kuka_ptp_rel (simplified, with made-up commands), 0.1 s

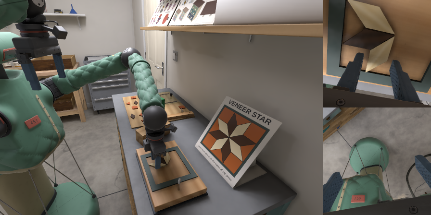R joints 137 55 -86 126 -43 105 -101, 429 -206 410, 0 0 -100, 0 -100 0, 110. L joints 111 6 -110 88 112 -74 96, 750 -197 64, 0 0 -100, 36 -93 0, 41. Torso joints 524. Camera 783 -668 553, -2 89 -45, 100 2 0

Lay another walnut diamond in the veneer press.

L: PTP_REL {A1 0.88, A2 1.56, A3 0.57, A4 2.60, A5 0.07, A6 -0.31, A7 -1.20}
